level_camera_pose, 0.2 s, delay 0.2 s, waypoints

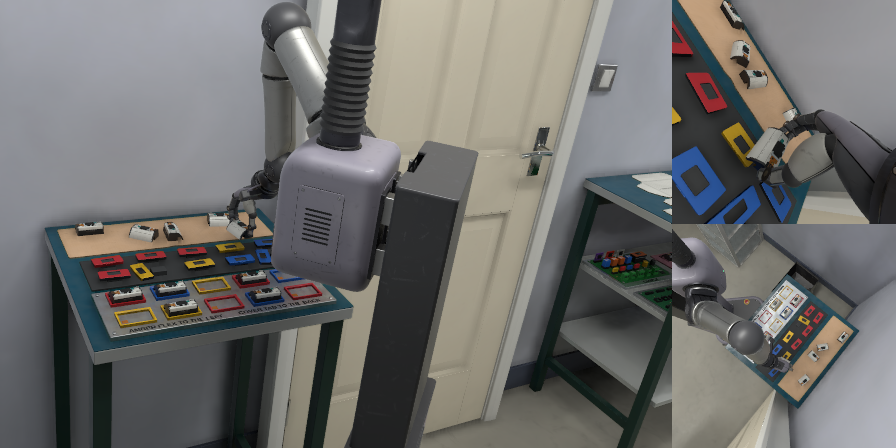R -115 716 1499, -1 100 0, -65 0 76, 51, tips 13 6 104, 20 70 105, 5 70 105, -8 35 47. Base. Camera 1626, 6 41 91, 99 -13 0
R471679625499600500435500576051t500500500i500500500m500500500r500500500 B500500500

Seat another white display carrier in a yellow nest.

R469679608500600499460501592036t501516499i499491499m500493499
